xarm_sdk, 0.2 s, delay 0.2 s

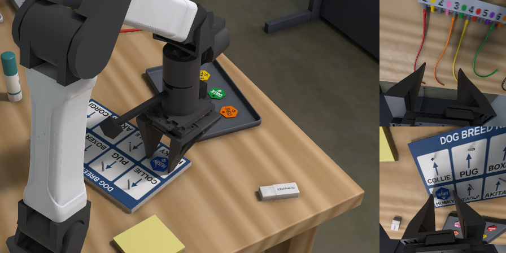R 294 -180 843, 0 0 -100, -31 95 0, 45. L 397 295 928, -7 1 -100, 2 100 1, 75. Camera -58 -820 1571, 40 63 -67, 86 -50 4
right.set_servo_cartesian([293.8, -180.3, 843.2, 180.0, 0.2, -161.7])
right.set_gripper_position(510)
left.set_servo_cartesian([397.0, 295.3, 927.6, 179.6, -3.9, 179.0])
left.set_gripper_position(850)

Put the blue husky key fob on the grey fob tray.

right.set_servo_cartesian([293.8, -179.9, 841.9, 180.0, 0.2, -161.6])
right.set_gripper_position(309)
